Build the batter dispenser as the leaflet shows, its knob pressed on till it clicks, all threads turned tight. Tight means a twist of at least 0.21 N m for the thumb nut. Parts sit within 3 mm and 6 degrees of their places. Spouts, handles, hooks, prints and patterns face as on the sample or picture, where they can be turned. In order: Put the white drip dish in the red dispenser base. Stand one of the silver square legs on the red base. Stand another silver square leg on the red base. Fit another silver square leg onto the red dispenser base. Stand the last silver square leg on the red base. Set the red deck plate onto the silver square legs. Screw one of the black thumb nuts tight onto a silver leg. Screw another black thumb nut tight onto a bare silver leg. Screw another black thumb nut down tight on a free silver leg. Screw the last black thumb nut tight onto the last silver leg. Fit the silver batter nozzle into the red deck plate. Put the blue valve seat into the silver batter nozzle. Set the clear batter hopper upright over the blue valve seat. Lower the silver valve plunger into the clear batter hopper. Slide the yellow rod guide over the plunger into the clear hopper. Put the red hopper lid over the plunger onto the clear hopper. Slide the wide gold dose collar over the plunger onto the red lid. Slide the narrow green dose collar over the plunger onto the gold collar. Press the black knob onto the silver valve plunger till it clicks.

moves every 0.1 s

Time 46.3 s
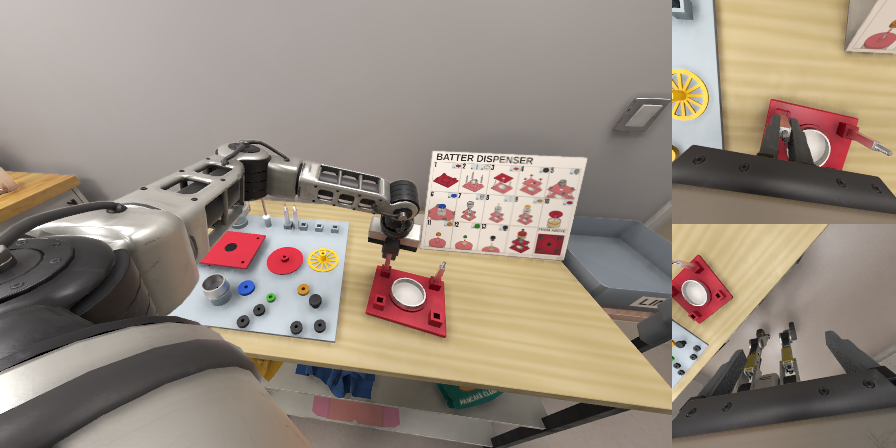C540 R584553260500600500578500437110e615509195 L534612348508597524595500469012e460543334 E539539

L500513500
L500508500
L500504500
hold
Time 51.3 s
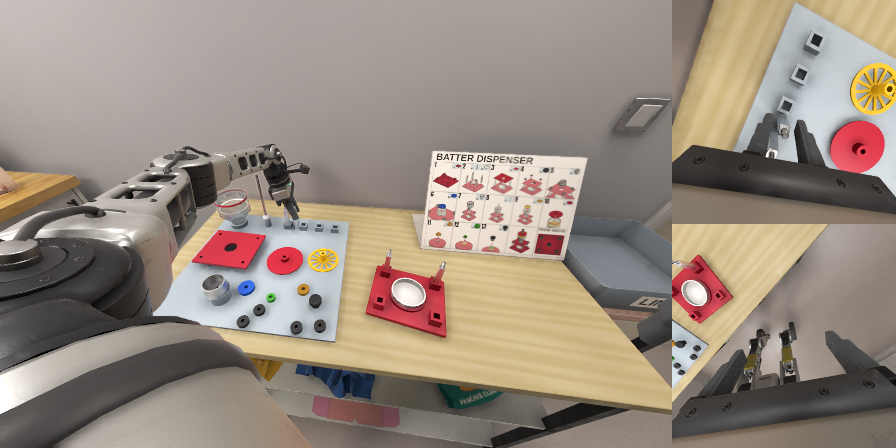C540 R584553260500600500578500437110e615509195 L465617399526597502508500400031e436546330 E539539

L500505500
hold
L500500500
L500500500500500500469
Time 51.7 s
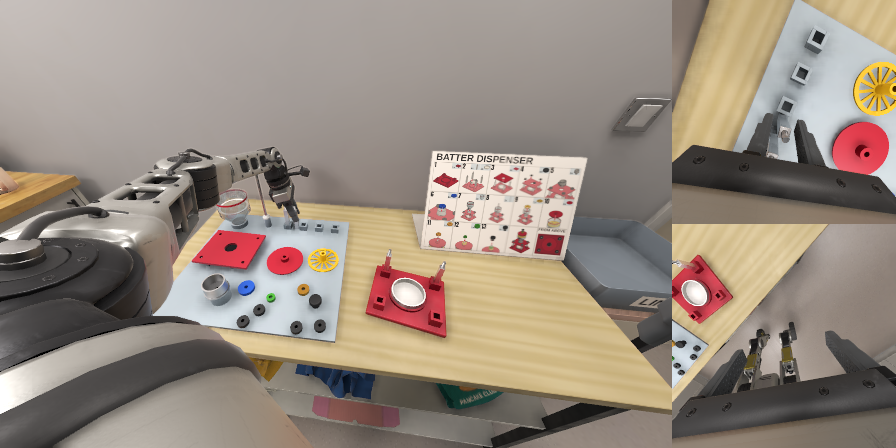C540 R584553260500600500578500437110e615509195 L465618400526597502508500400031e436547330 E539539

hold
hold
hold
L500498500
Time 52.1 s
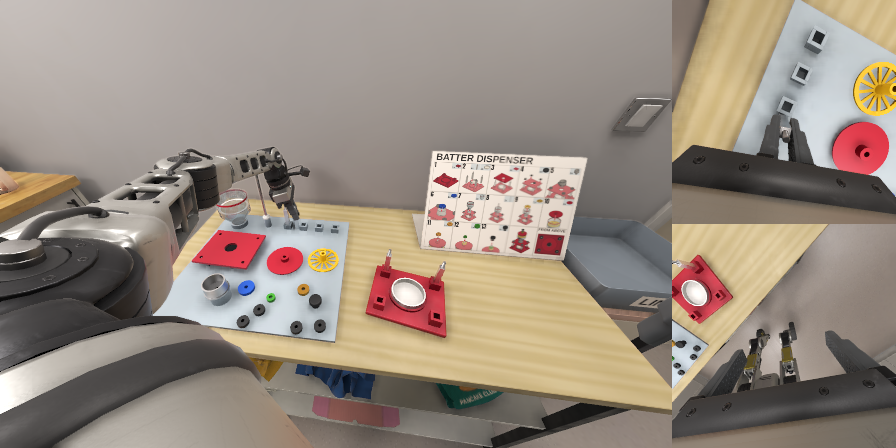C540 R584553260500600500578500437110e615509195 L465618399526597502508500400012e436547330 E539539

L500492500
L500485500
L499479500
L501476499
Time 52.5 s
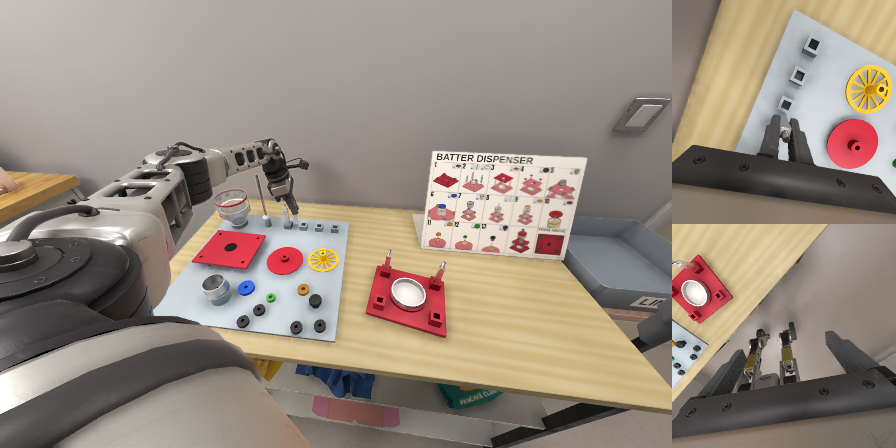C540 R584553260500600500578500437110e615509195 L465611399526597502508500400012e434544330 E539539

L509480492500502500500e488486498
L518486483500503500500
L527491473500503500500
L534493466499504500500
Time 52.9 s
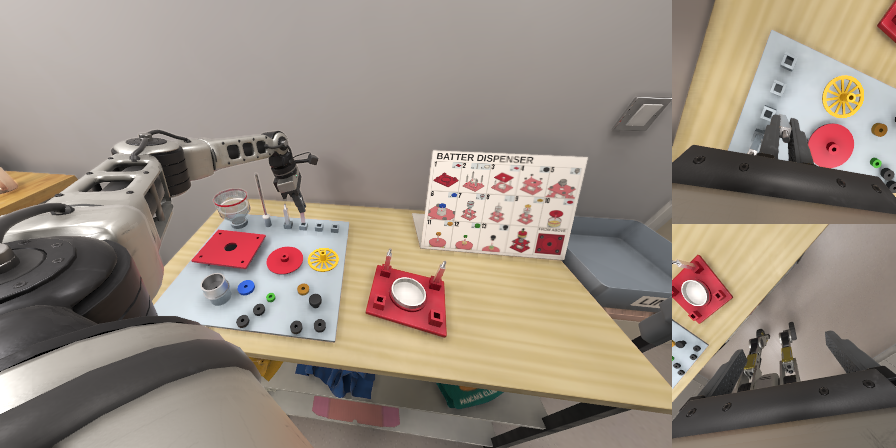C540 R584553260500600500578500437110e615509195 L474604391526597501504500400012e427539328 E539539

L538495463499505500500
L539497463500505500500
L539499463500505500500
L539499463499505500500
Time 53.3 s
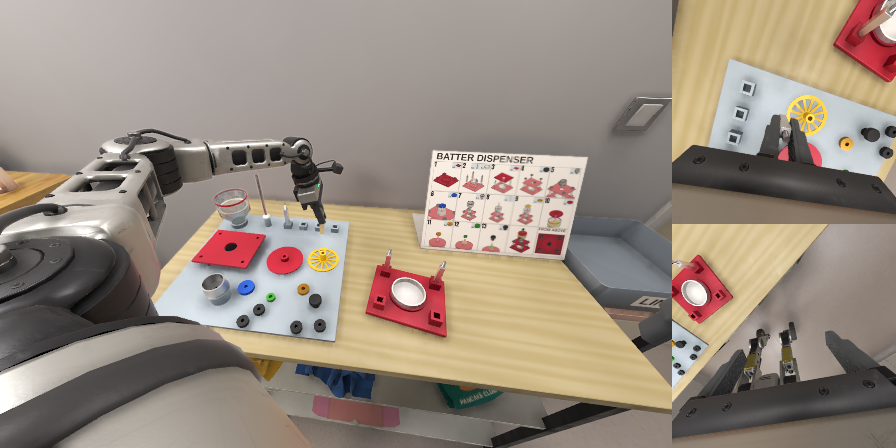C540 R584553260500600500578500437110e615509195 L491603374525597499497500400012e424538327 E539539

L539500463499505500500
L539500463500505499500
L538500463500505499500
L538500463500505500500e517498507
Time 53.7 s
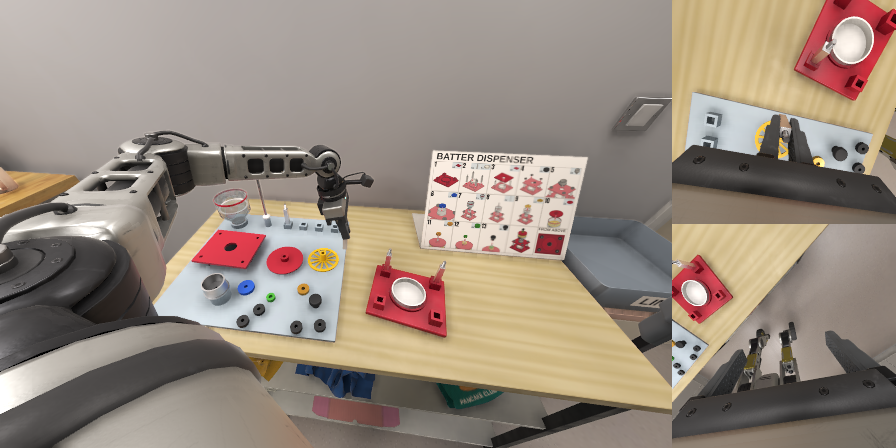C540 R584553260500600500578500437110e615509195 L508603358526597497489500401012e429539329 E539539

L538501463500505500500
L539501464500505500500
L538501464499505500500
L538501463499505500500
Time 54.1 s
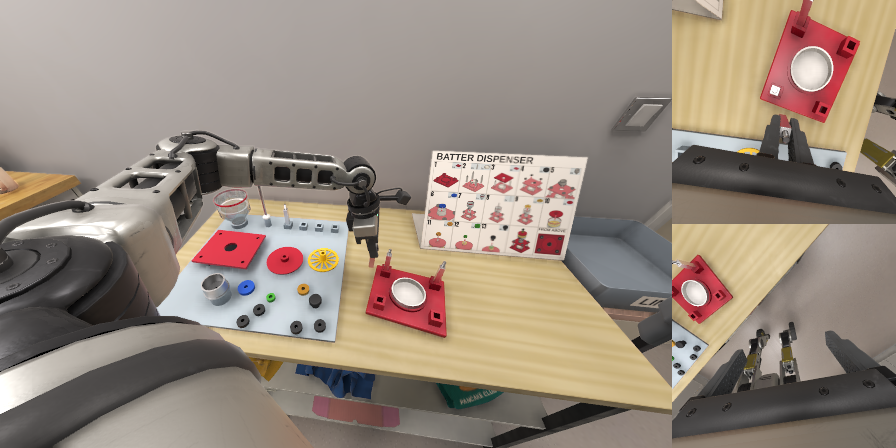C540 R584553260500600500578500437110e615509195 L525604342525597495482500402012e440539332 E539539

L538501463500505500500
L538501463500505500500
L538502463500505499500
L538502464500505499500e540503500
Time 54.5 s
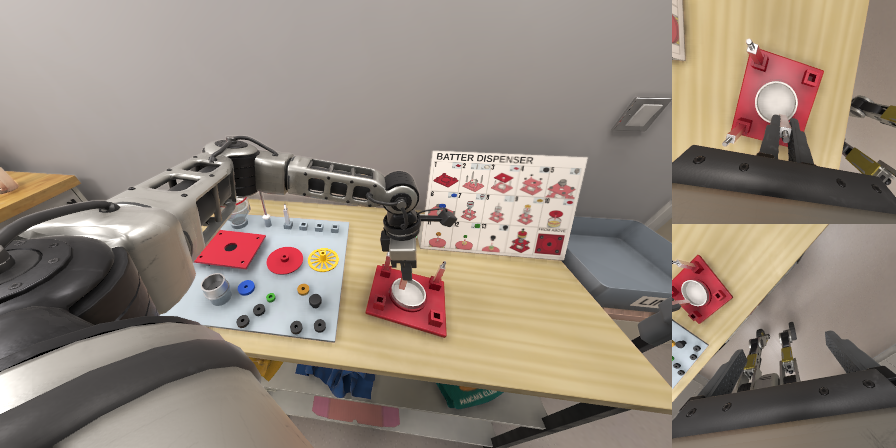C540 R584553260500600500578500437110e614509195 L540605327525597493475500403012e455542334 E539539

L536502466500505500500e540502498
L533502469500504500500e537503496
L522503478500503500500e526502496
L511502489
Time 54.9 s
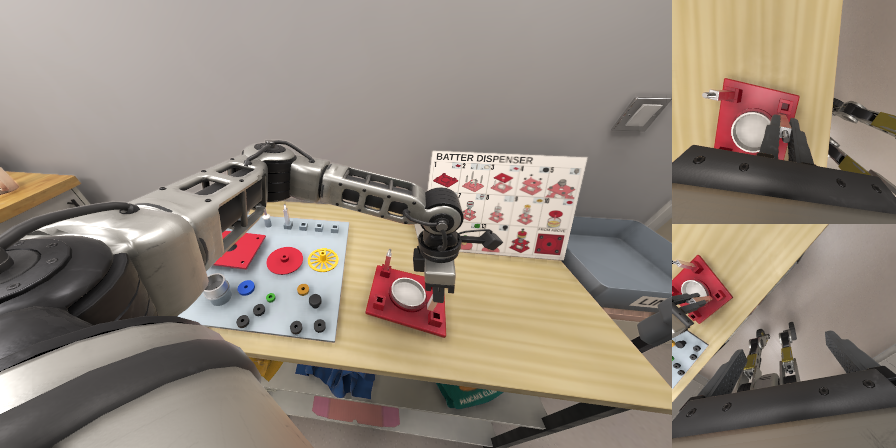C540 R584553260500600500578500437110e614509195 L554606313524597492469500405012e471543333 E539539

L505501496
L502501498
L501501499
hold
hold
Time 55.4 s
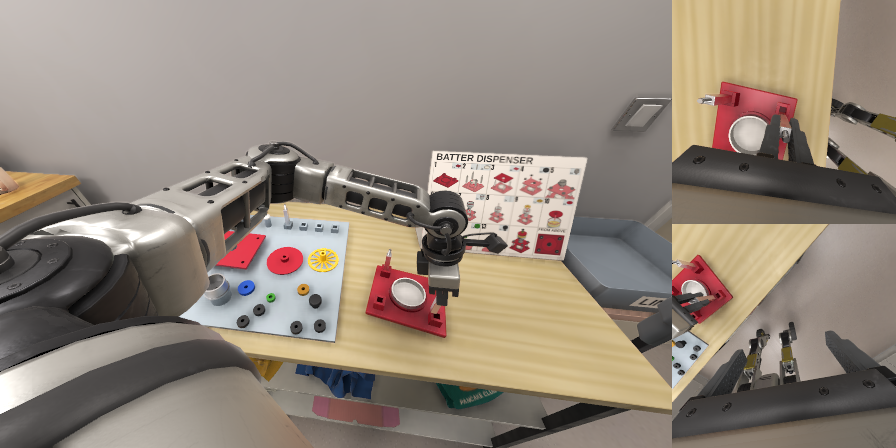C540 R584553260500600500578500437110e615509195 L556607313524597492469500405012e472543332 E539539

L500500500
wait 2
L505502498500501500500
L509505496
L507507497
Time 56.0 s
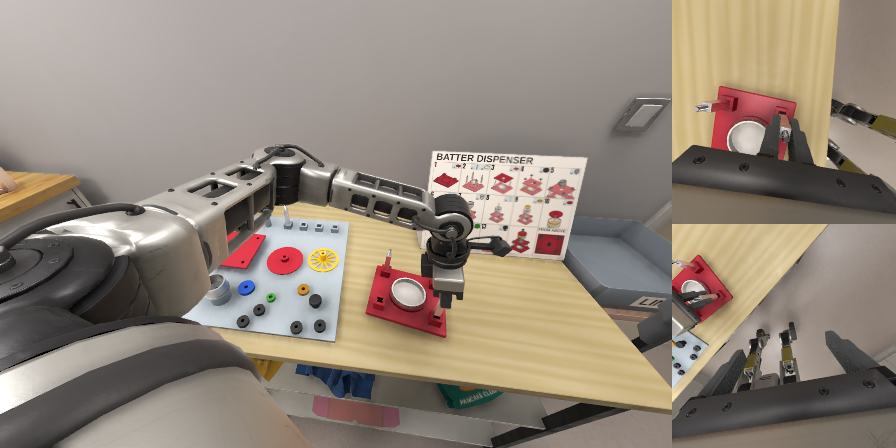C540 R584553260500600500578500437110e614509195 L558608311524597492468500405012e475544332 E539539

L503507499
L501506501500500499500
L500507501
L499511500
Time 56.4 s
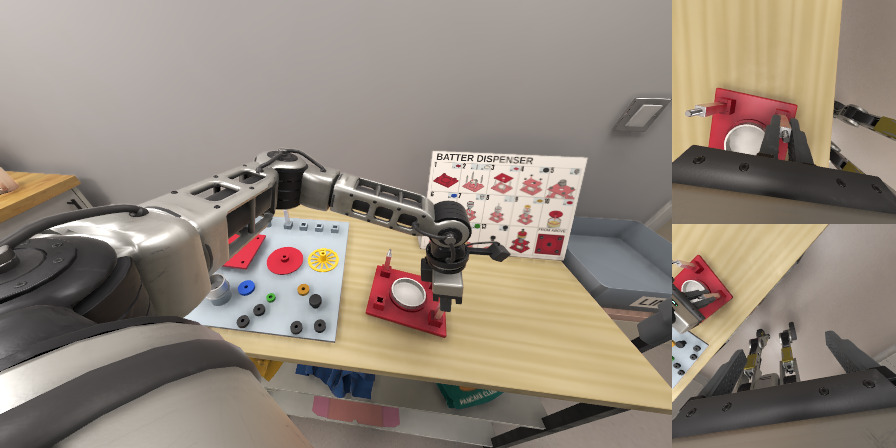C540 R584553260500600500578500437110e615509195 L558612312525597492468500405012e475546331 E539539

L500515500
L501513500
L500509500
hold
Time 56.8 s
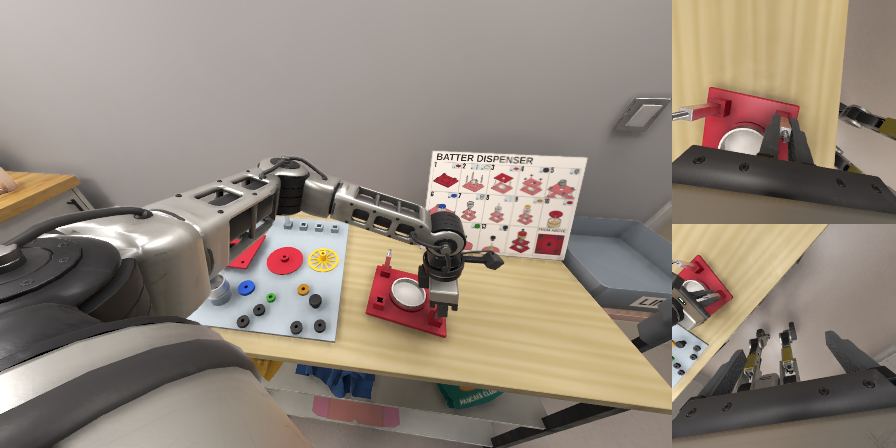C540 R584553260500600500578500437110e615509195 L558616312525597492468500405012e476548330 E539539

L500501500
hold
hold
L500500500500500500519
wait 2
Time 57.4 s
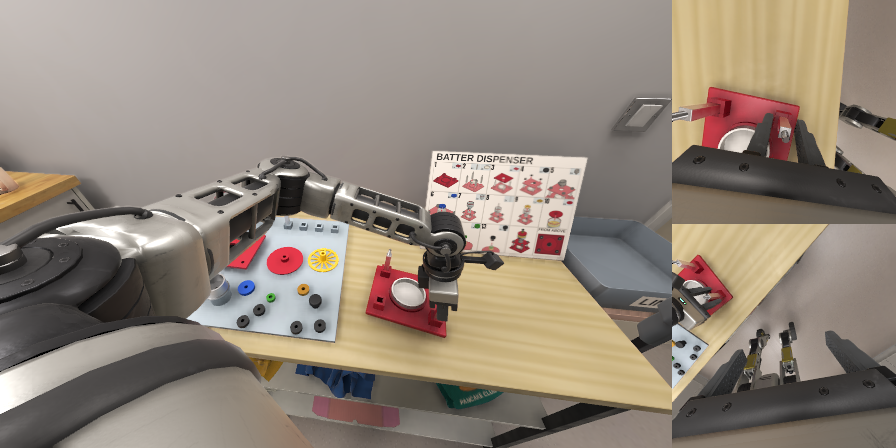C540 R584553260500600500578500437110e615509195 L558617312525597492468500405031e476548330 E539539

hold
L500496500
L500487500
L500478500
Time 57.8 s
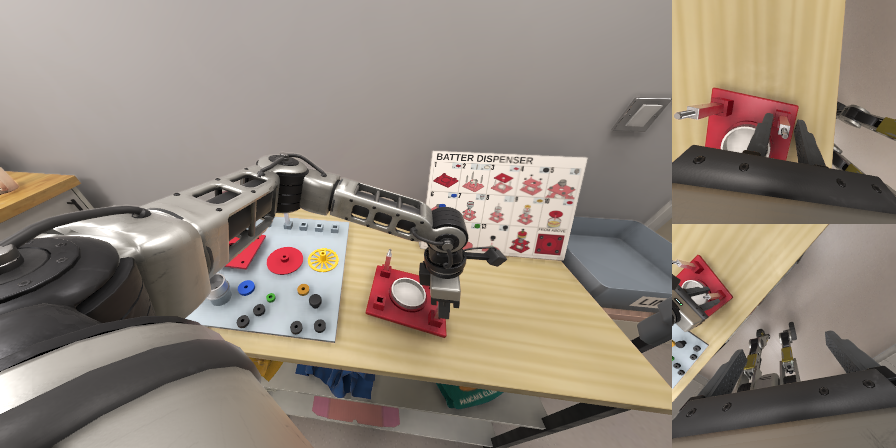C540 R584553260500600500578500437110e615509195 L558613312525596492468500405031e475547331 E539539

L500471500
L499470501
L497475502500499501500
L490481509500495500500
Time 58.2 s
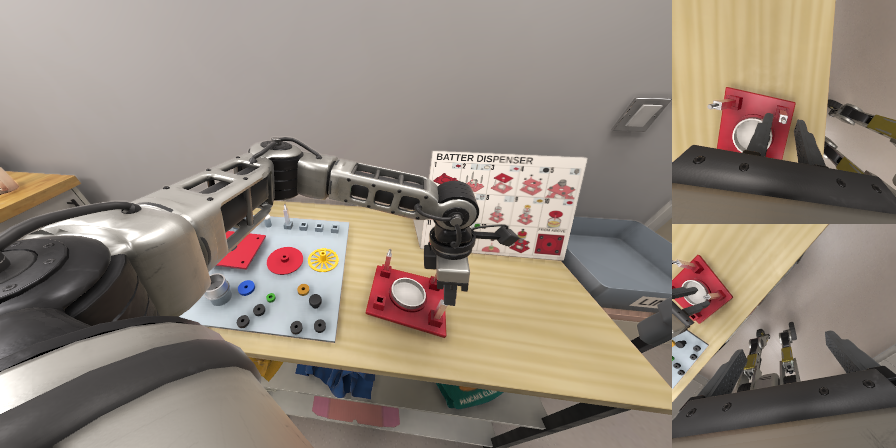C540 R584553260500600500578500437110e615509195 L557601312525597492469500405031e474541332 E539539

L479487520500488500500
L469492529500484500500
L464496532499482500500
L463498533499481500500e459493502
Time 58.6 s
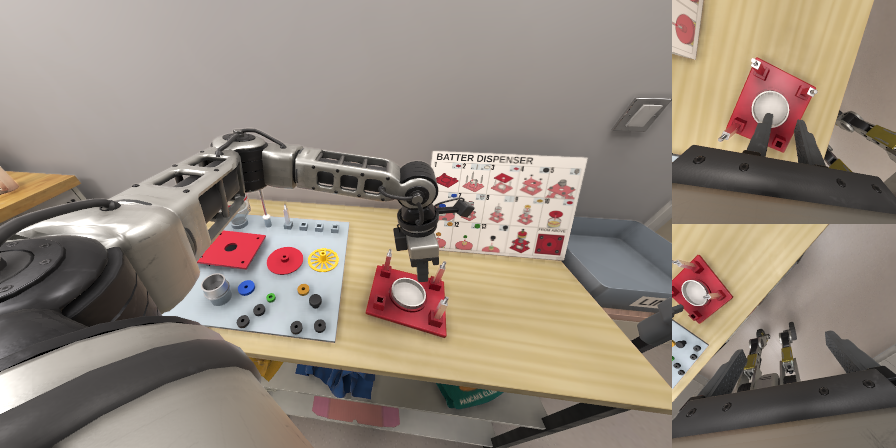C540 R584553260500600500578500437110e615509195 L543598325526596498494500400031e460539334 E539539

L463499534500481500500
L462499534500481501500
L462499534500481501500
L462500534500481500500
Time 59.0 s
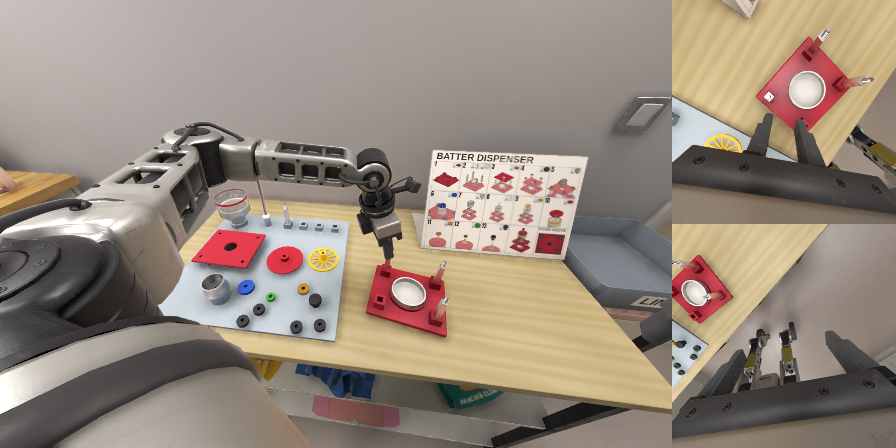C540 R584552260500600500578500437110e614509195 L527596340525597506523500403031e443537333 E539539

L462501533500482500500
L462502533500482501500
L463502534500481501500
L463501534501481500500
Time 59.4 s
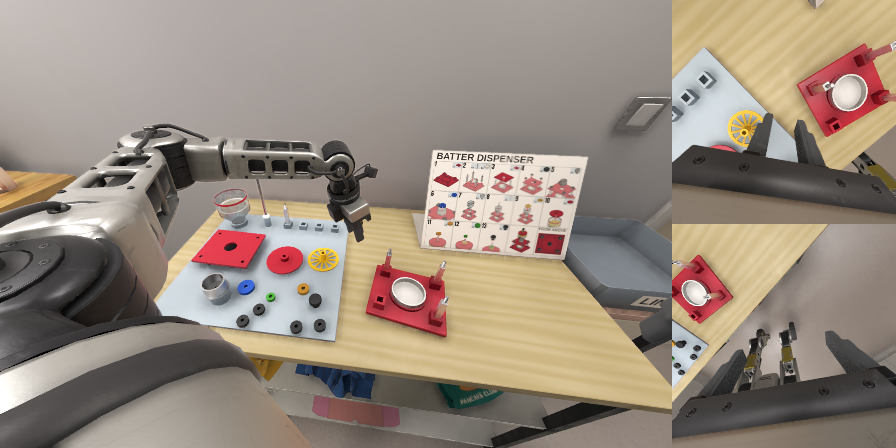C540 R584552260500600500578500437110e614509195 L510597355523597512550500413031e430536329 E539539

L462501534501481500500e479495491
L461501534500481500500
L462501534500481500500
L462502533500481500500
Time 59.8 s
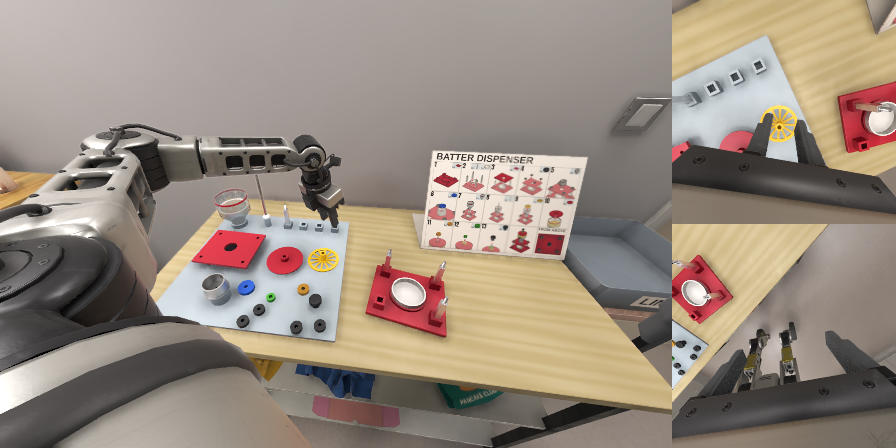C540 R584553260500600500578500437110e615509195 L493598370518597519573500432031e421535325 E539539

L462502533500481500500
L462502533500481501500
L461502534500481501500
L461502533500481500500
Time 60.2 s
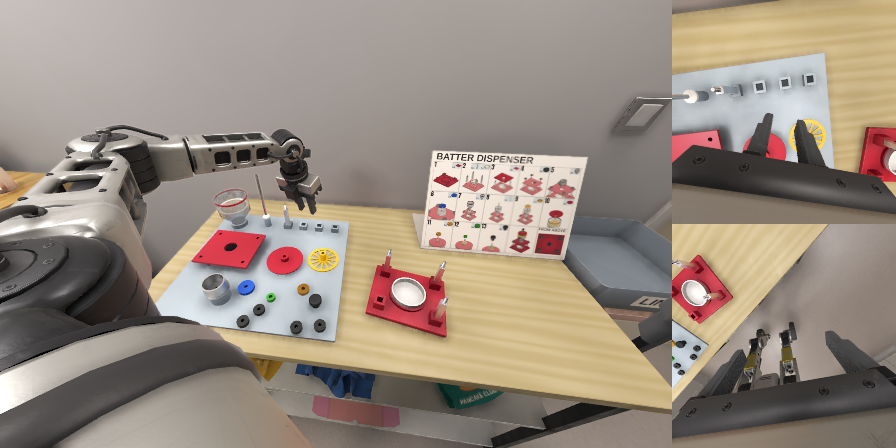C540 R584553260500600500578500437110e614509195 L475599385512597523590500456031e418536323 E539539

L462503533501481500500
L463503532501482500500
L464504531500482500500
L472503524500486500500
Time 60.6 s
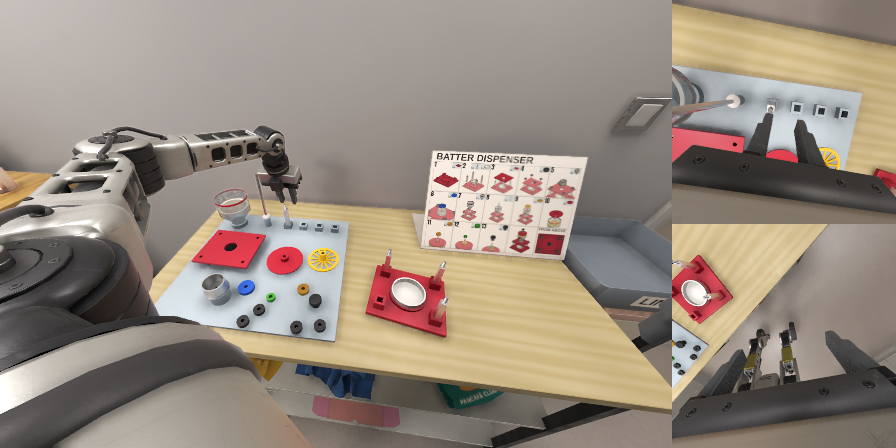C540 R584553260500600500578500437110e615509195 L459600399505597525598499482031e419536324 E539539

L484502514500492501500
L492501507501496501500
L497501503e501497501
L498502501500499500500
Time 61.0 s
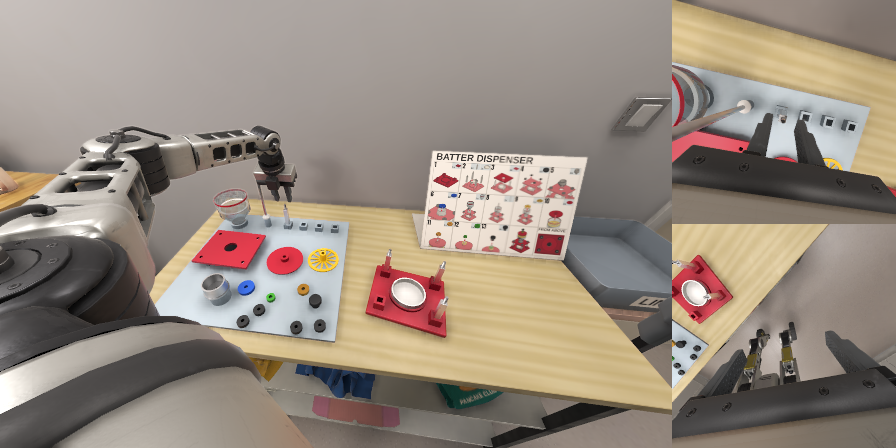C540 R584553260500600500578500437110e615509195 L456601402503597526599500488031e420537325 E539539

hold
hold
hold
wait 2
L501505501
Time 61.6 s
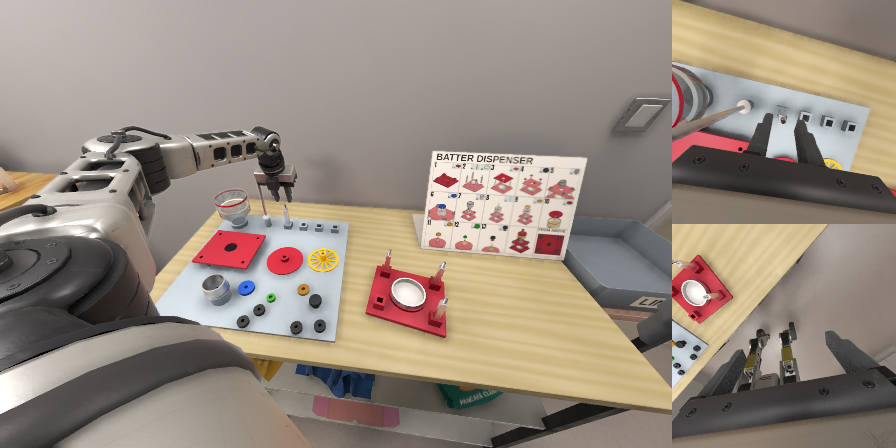C540 R584553260500600500578500437110e615509195 L456602402503597525599500488031e421537325 E539539

L501511501
L501516500
L500519500
L500521500
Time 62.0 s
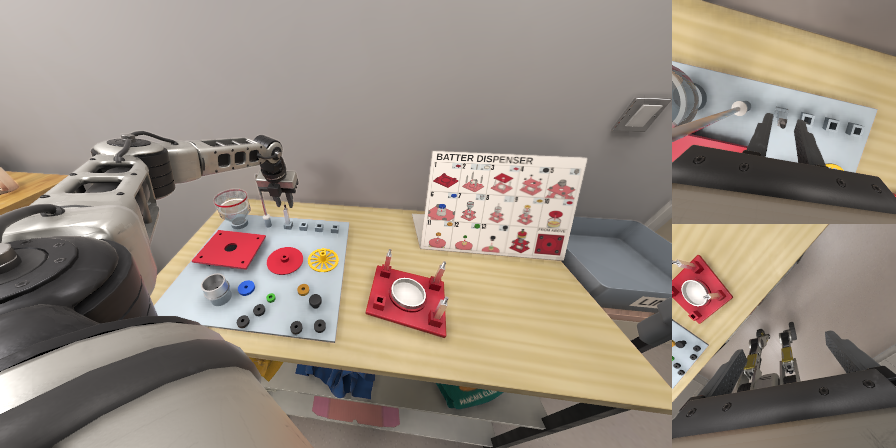C540 R584553260500600500578500437110e615509195 L456608402503597525599500488031e422539325 E539539

L500520500
L500519500
L500517500
L500511500
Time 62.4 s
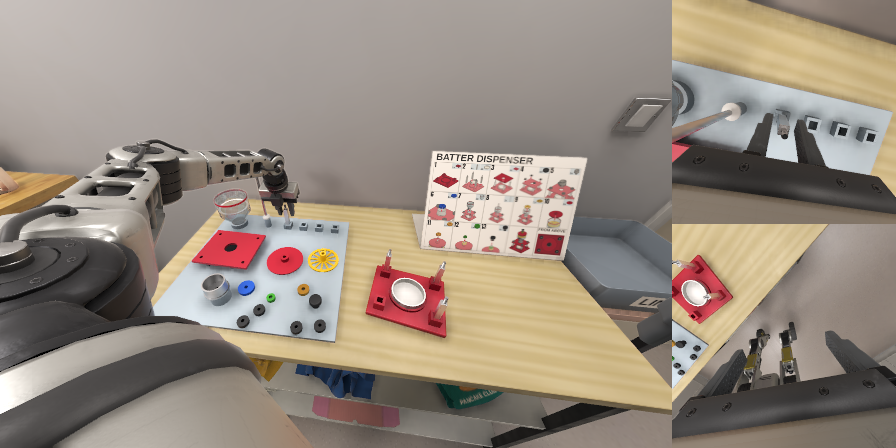C540 R584553260500600500578500437110e615509195 L456617402503597525599500488031e424542326 E539539

L500505500
hold
hold
L500500500500500500469
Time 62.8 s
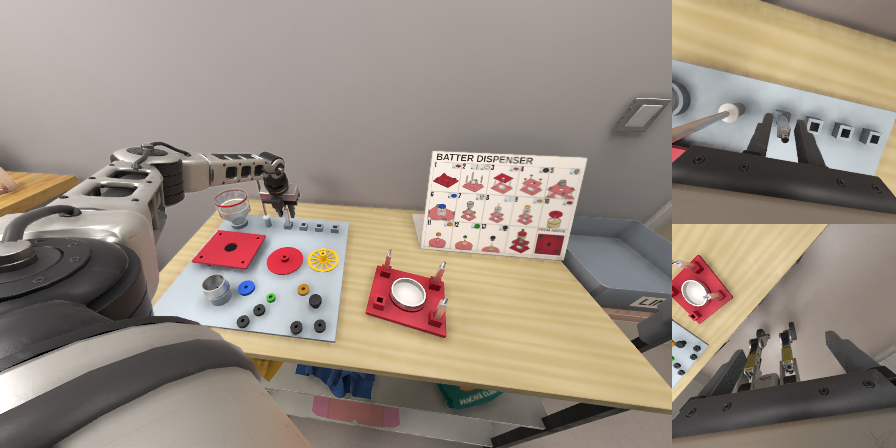C540 R584553260500600500578500437110e615509195 L456618402503597525599500488031e425542326 E539539

hold
hold
hold
L500498500
L500493500
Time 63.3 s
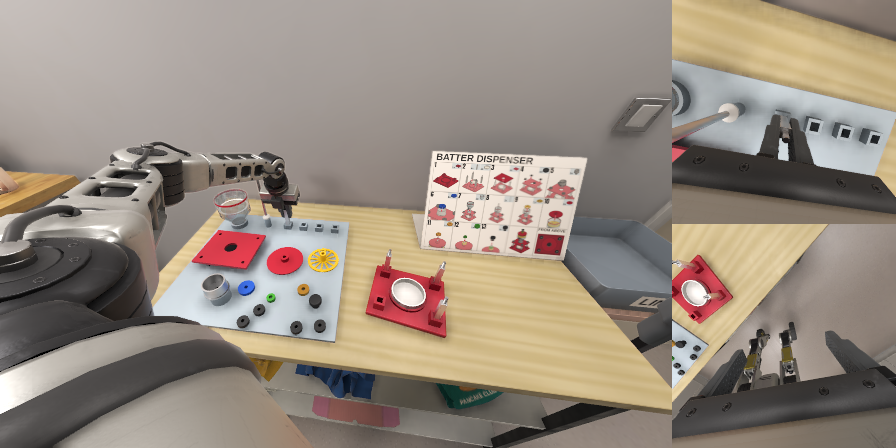C540 R584553260500600500578500437110e615509195 L456618402503597525599500488012e424542326 E539539

L500486500
L500479500
L501476499
L506479493
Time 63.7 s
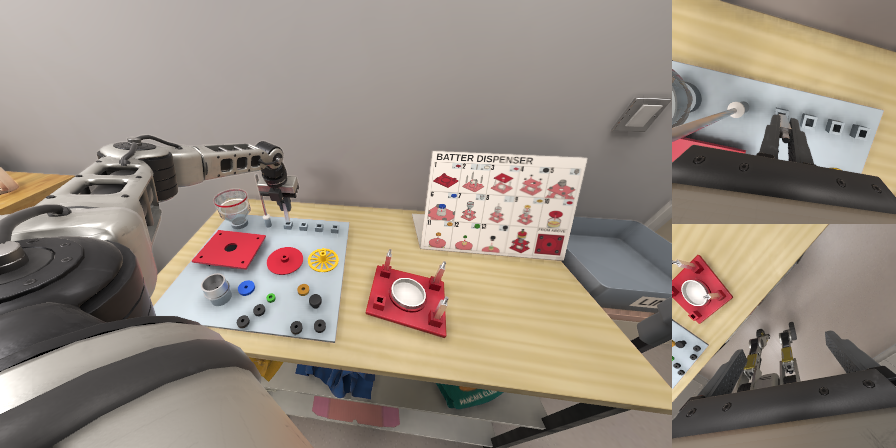C540 R584553260500600500578500437110e615509195 L456611402503597526599500488012e422539325 E539539

L512485485500501500500
L522490475500502500500
L529493466500503500500
L532495462500503500500
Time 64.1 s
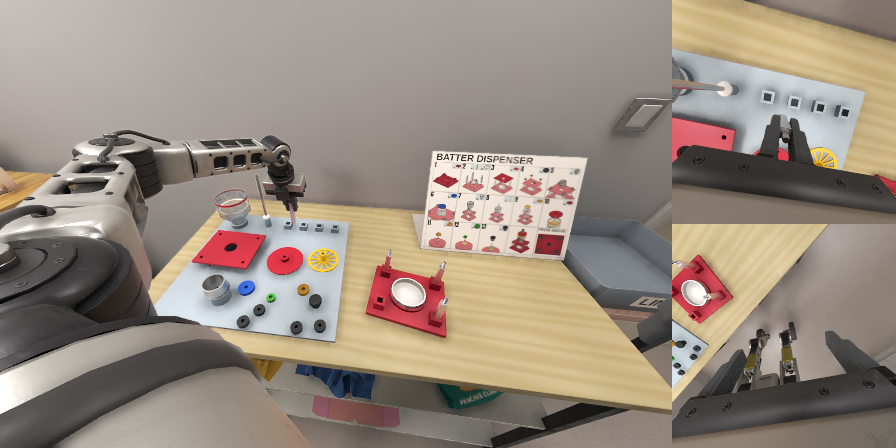C540 R584553260500600500578500437110e615509195 L465604391504596526599500485012e418537323 E539539

L533498462499503500500
L533499462499503500500
L533500461500503500500e502497502
L533500461500503500500
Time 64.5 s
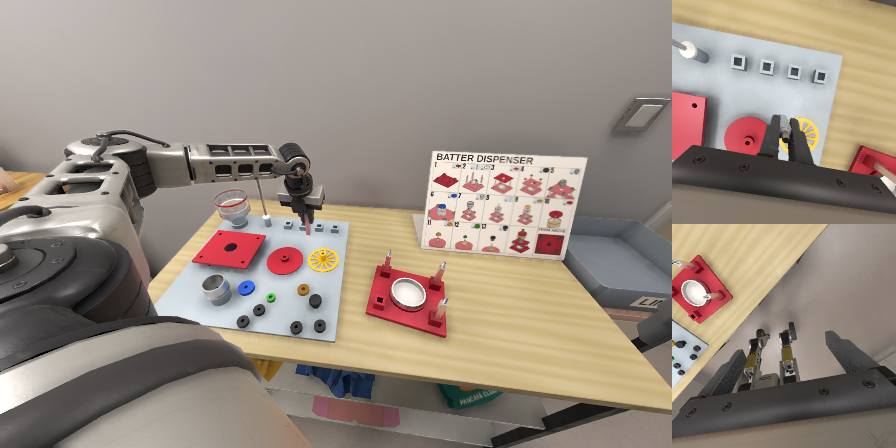C540 R584553260500600500578500437110e615509195 L478604376505597526598500482012e417536322 E539539

L533500462499503500500
L532501462499503500500
L532501462
L533501462500502500500
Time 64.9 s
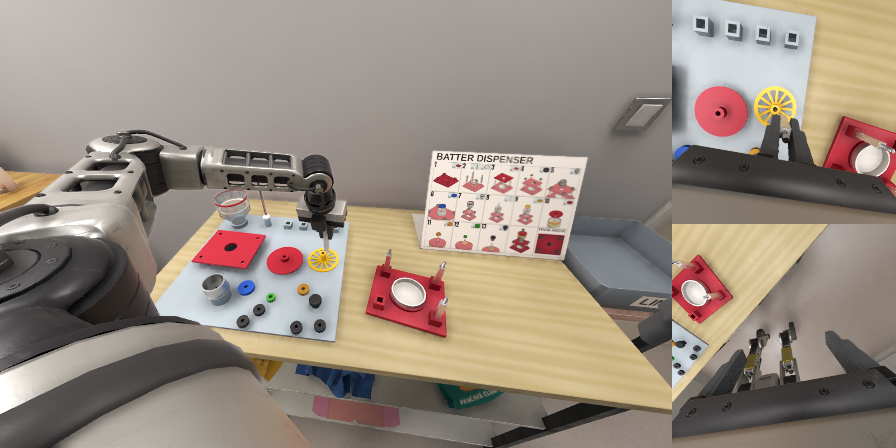C540 R584553260500600500578500437110e615509195 L494604357506597525597500477012e422537326 E539539

L533502462500503500500
L533502462500503500500e525503511
L533501462499503499500e531501511
L533501462499503500500
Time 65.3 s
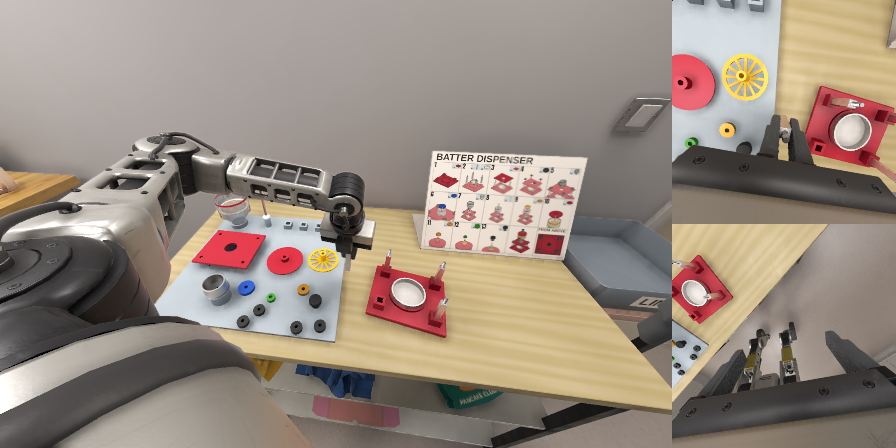C540 R584553260500600500578500437110e615509195 L509604340507597525596500473012e434539330 E539539

L532502462500503500500
L531503463500503500500
L528504467500503500500
L519503478
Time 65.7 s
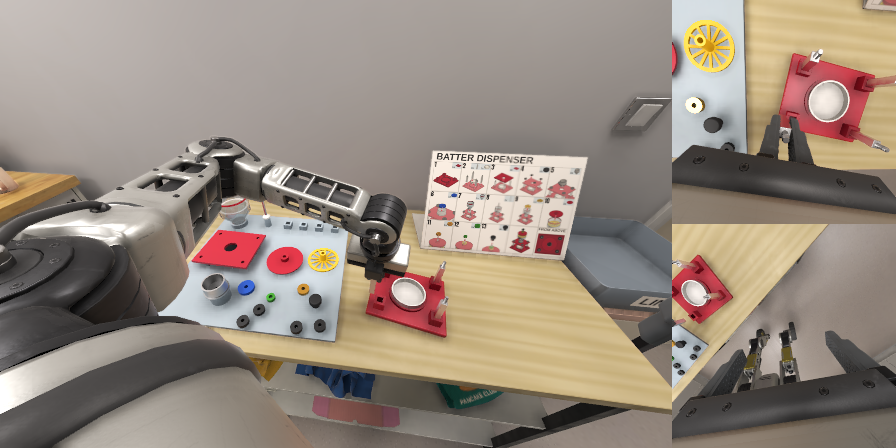C540 R584553260500600500578500437110e614509195 L523605324508597525595500469012e451542334 E539539

L510502488
L504502495
L502502498
L501501499
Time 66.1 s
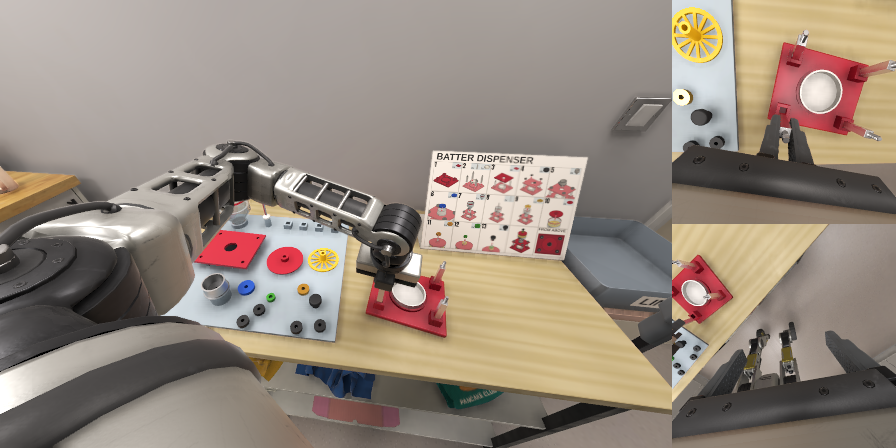C540 R584553260500600500578500437110e615509195 L525606321508597525595500469012e455543334 E539539

hold
hold
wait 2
L501503505
L502505510500501499500
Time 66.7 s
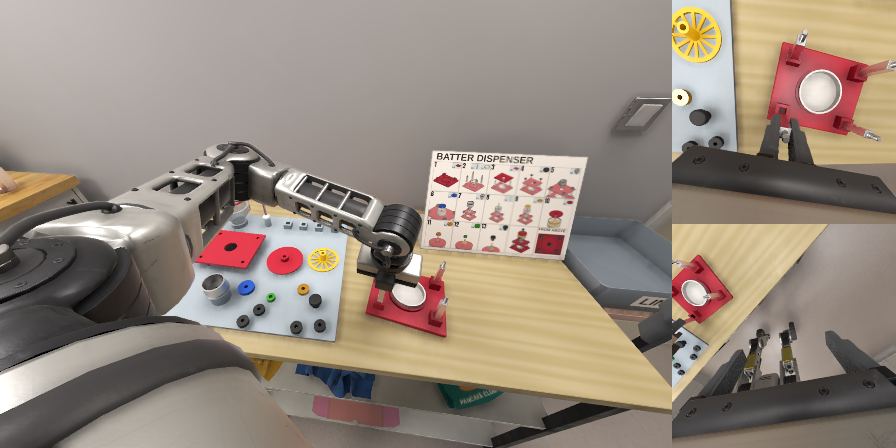C540 R584553260500600500578500437110e615509195 L526607321508597525595500469012e455544334 E539539

L502506507
L501507503500500500500
L500507500
L500507500
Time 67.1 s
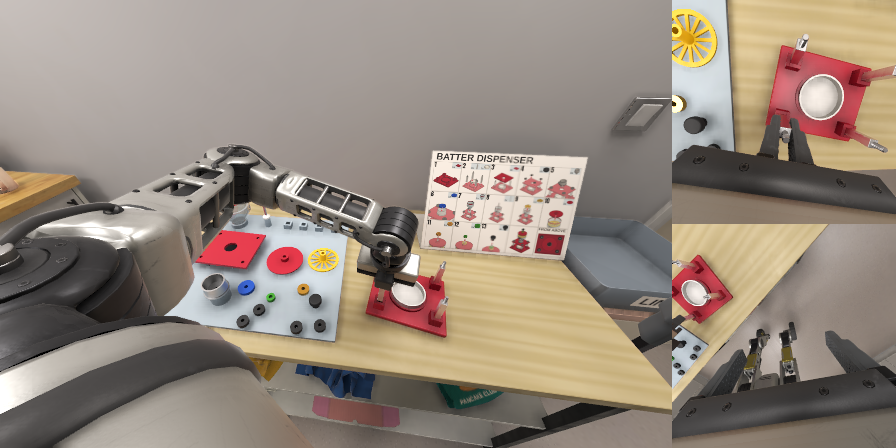C540 R584553260500600500578500437110e614509195 L526610323509597524595500468012e454545333 E539539

L500511500
L500515500e503504499
L500513500
L500508500
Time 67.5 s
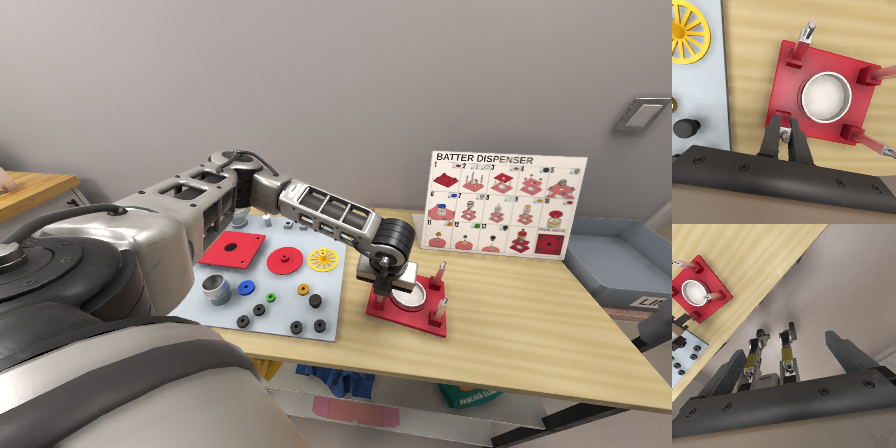C540 R584553260500600500578500437110e614509195 L526616323509597525595500468012e455547333 E539539

L500504500
hold
hold
L500500500500500500519
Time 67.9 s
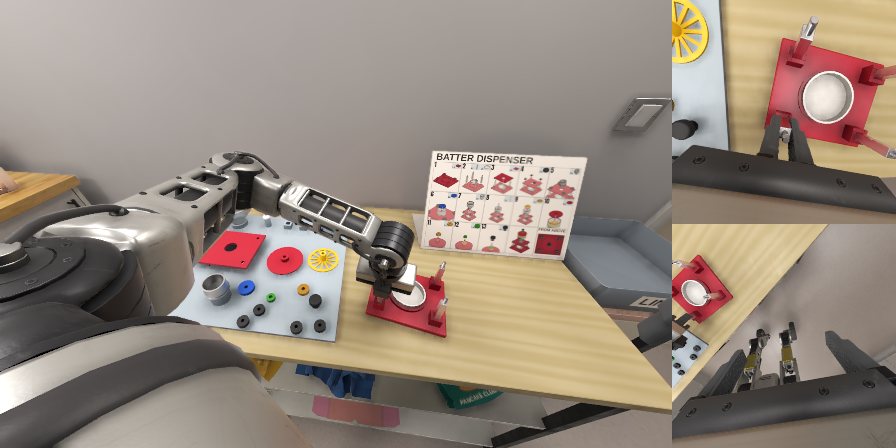C540 R584553260500600500578500437110e615509195 L526616323509597525595500468012e455547333 E539539

hold
hold
hold
L500496500
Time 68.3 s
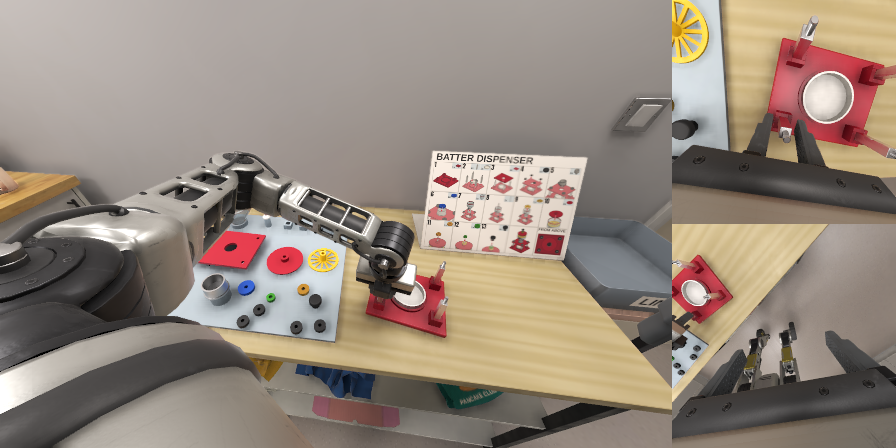C540 R584553260500600500578500437110e615509195 L526616323509597524595500468031e455547333 E539539

L500488500
L500479500
L500472500
L499469501
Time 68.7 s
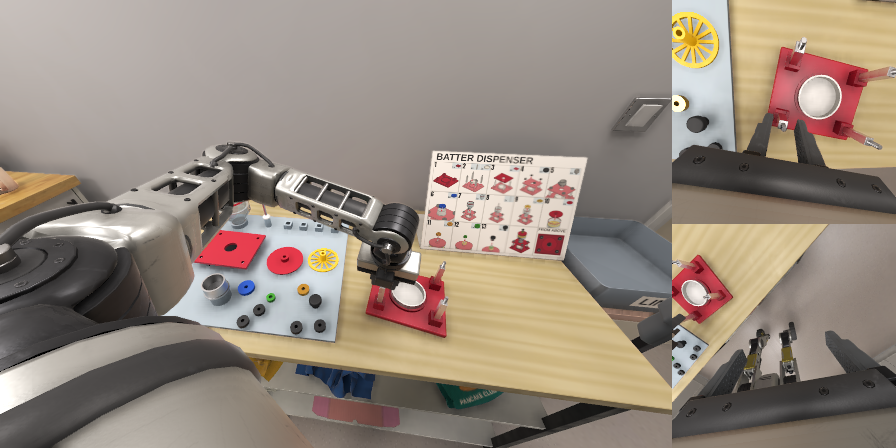C540 R584553260500600500578500437110e615509195 L526606323509597525595499468031e454544334 E539539

L496471501
L486478506499499501540
L470488513497498501540
L459496519496498501533e453491493
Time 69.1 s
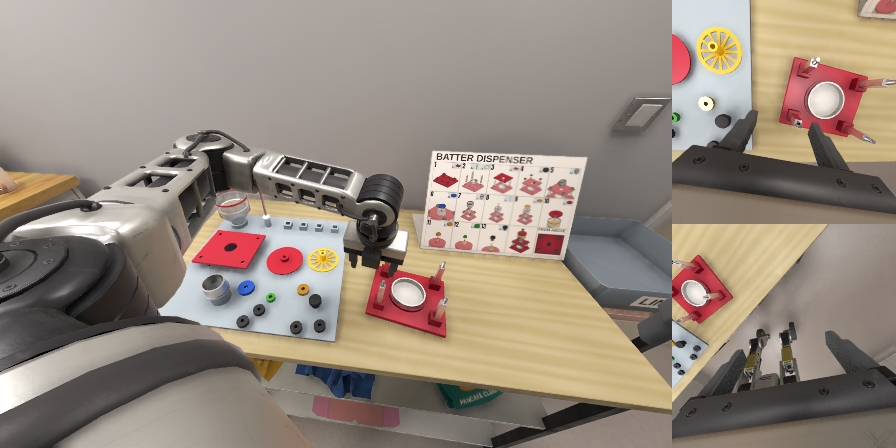C540 R584553260500600500578500437110e614509195 L517598327508597522595499470082e446539333 E539539

L453502521497498501500e450492488
L452506521497498501500
L452509521496498501500
L452511522496497502500
